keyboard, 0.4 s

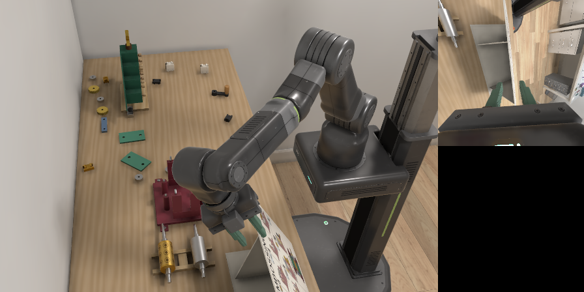R 83 793 600, 50 87 -1, 86 -49 14, 36. Base. Camera 1097, 1 67 74, 100 -2 0

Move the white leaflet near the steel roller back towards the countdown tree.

> d14 f13 s23 k1 l1
